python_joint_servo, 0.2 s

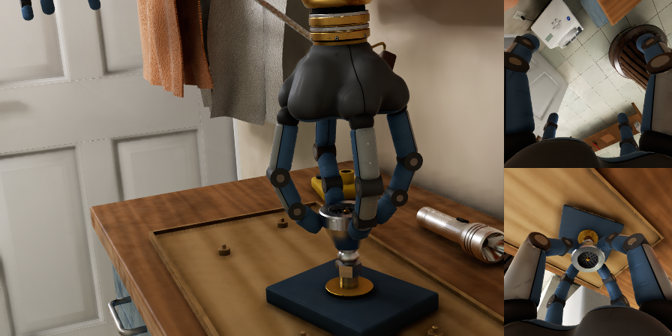R joints 41 98 -111 92 97 -68 138, 739 -251 118, 0 0 -100, -2 -100 0, 53, tips 0 -36 178, 36 0 179, 0 36 178, -36 0 179. L joints -29 104 75 140 -107 -93 -7, 382 453 348, 7 -4 -100, 27 -96 5, 195, tips 0 110 179, 110 0 179, 0 -110 179, -110 0 179. Torso joints 389. Camera 519 -906 355, 18 95 -26, 98 -20 -7
right.servo_j([0.724, 1.703, -1.944, 1.598, 1.699, -1.190, 2.413])
right.gripper.move(0.053)
right.move_thumb(0.000, -0.036, 0.178)
right.move_index(0.036, 0.000, 0.179)
right.move_middle(0.000, 0.036, 0.178)
right.move_ring(-0.036, 0.000, 0.179)
left.servo_j([-0.505, 1.811, 1.305, 2.437, -1.875, -1.615, -0.114])
left.gripper.move(0.195)
left.move_thumb(0.000, 0.110, 0.179)
left.move_index(0.110, 0.000, 0.179)
left.move_middle(0.000, -0.110, 0.179)
left.move_ring(-0.110, 0.000, 0.179)
torso.move(0.389)

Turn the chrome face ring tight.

right.servo_j([0.702, 1.760, -2.010, 1.602, 1.761, -1.126, 2.756])
right.gripper.move(0.038)
right.move_thumb(0.000, -0.024, 0.174)
right.move_index(0.018, 0.001, 0.171)
right.move_middle(-0.001, 0.020, 0.171)
right.move_ring(-0.017, -0.001, 0.171)
